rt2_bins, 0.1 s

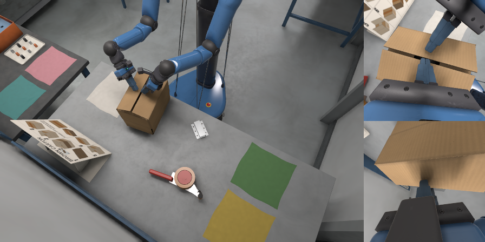R 601 -58 238, 25 62 -75, -95 1 -30, 0. L 591 -3 241, 33 -52 -79, -93 -33 -17, 0. Base. Camera 1016 551 1239, -34 -27 -90, -53 85 -5

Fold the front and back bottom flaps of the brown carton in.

0 129 126 132 128 128 128 255 128 131 133 128 128 128 241 128 128 128
